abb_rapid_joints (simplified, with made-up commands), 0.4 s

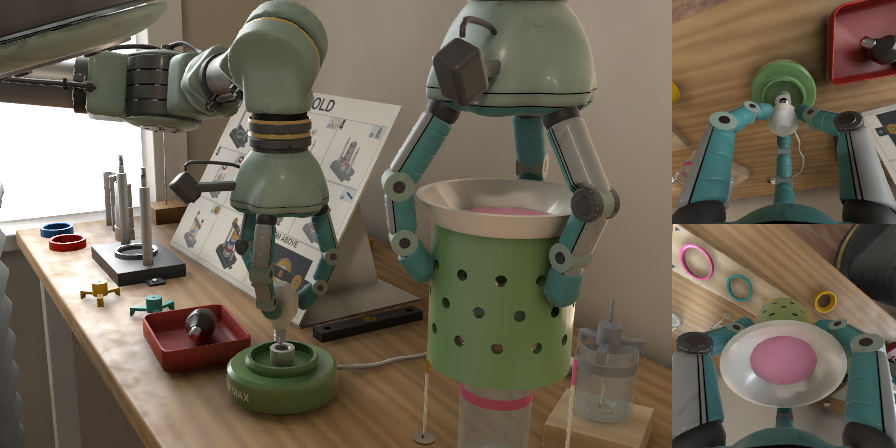R joints 108 51 -92 78 -129 130 57, 538 -389 230, 0 0 -100, -23 97 0, 80, tips 0 -47 147, 38 25 147, -43 27 146. L joints 83 1 -76 83 -146 129 150, 484 -74 102, 0 0 -100, -44 90 0, 28, tips 0 22 145, 20 -11 146, -19 -11 146. Torso joints 280. Base. Camera 302 -778 368, 31 92 -25, 95 -32 1
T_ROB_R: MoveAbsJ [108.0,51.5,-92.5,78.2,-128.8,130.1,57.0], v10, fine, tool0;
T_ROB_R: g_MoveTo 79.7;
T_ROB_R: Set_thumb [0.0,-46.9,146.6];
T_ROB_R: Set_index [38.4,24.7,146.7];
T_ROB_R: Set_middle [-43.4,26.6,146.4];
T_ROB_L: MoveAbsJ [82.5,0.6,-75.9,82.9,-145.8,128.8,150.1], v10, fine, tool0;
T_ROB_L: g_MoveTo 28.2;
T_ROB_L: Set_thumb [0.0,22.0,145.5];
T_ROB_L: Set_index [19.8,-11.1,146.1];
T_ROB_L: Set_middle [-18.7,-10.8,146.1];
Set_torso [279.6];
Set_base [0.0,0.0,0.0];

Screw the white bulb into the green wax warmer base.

T_ROB_R: MoveAbsJ [108.1,51.5,-92.5,78.2,-128.8,130.2,56.9], v10, fine, tool0;
T_ROB_R: g_MoveTo 64.6;
T_ROB_R: Set_thumb [-1.0,-31.1,143.4];
T_ROB_R: Set_index [5.5,14.6,136.7];
T_ROB_R: Set_middle [-7.3,10.8,135.4];
T_ROB_L: MoveAbsJ [81.3,0.7,-76.3,82.9,-146.3,127.8,150.5], v30, fine, tool0;
T_ROB_L: g_MoveTo 13.3;
T_ROB_L: Set_thumb [0.0,10.3,140.1];
T_ROB_L: Set_index [4.5,-2.1,138.9];
T_ROB_L: Set_middle [-4.4,-2.2,139.1];
Set_base [0.2,0.0,0.0];
